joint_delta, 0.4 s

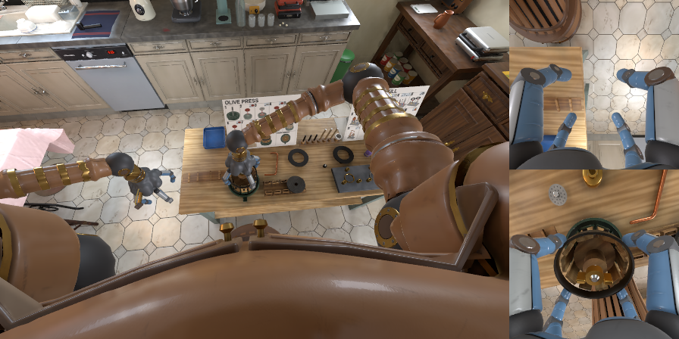R joints 21 78 -120 117 64 -70 -105, 450 18 942, 0 0 -100, -88 -48 0, 140, tips 0 -79 179, 79 0 179, 0 80 179, -80 0 179. L joints 79 89 -134 126 59 -56 12, 407 417 933, 0 0 -100, -70 71 0, 118, tips 0 69 179, 68 0 179, 0 -69 179, -69 0 179. Torso joints 520. Base. Camera 97 -3 1743, 42 -5 -91, -11 -99 0

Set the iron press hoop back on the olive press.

R499487488485487509496485t499518499i467504496m498463495r536503495 L500500500500500500500501i500500500m500500500r500500500 B500500500
